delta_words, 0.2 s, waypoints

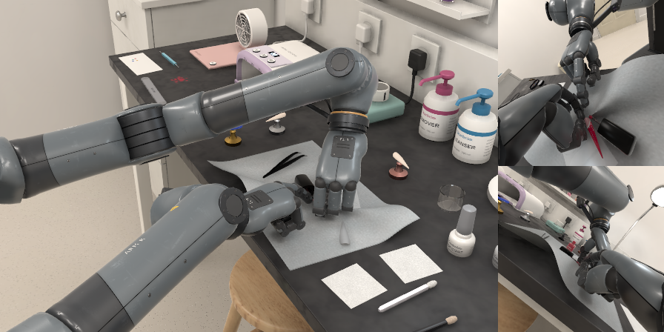R 51 564 709, 36 88 30, 74 -47 48, 0, tips 35 78 94, 30 110 120, 6 40 65, -13 38 59. L 125 564 752, -1 100 0, 23 0 97, 0, tips 17 -40 108, 24 -50 109, 6 -44 67, -13 -41 60. Camera 564, 0 53 85, 100 1 0

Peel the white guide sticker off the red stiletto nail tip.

R up 1 tipaway 0t500500500i500500501m500500500r500500500 L down 2 open 1t500506500i501492500m500500506r500501505
